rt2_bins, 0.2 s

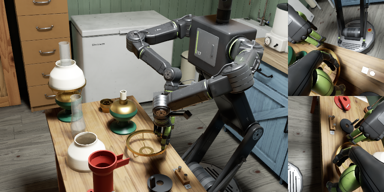R 329 101 121, -19 -18 -96, 63 73 -26, 47, tips 15 16 124, 23 78 125, 6 78 125, -10 40 66, -21 39 60. L 446 229 117, 16 19 -97, 64 73 25, 44, tips 15 -18 125, 24 -76 125, 7 -77 126, -10 -40 66, -22 -39 60. Base. Camera 1056 1147 939, -42 -77 -48, -88 46 4

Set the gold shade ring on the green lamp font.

0 128 128 128 128 128 128 130 128 128 128 128 128 128 128 128 128 128 128 128 128 128 128 128 128 128 128 128 128 138 128 128 128 128 128 128 128 128 128 128 128 128 128 128 128 158 117 117
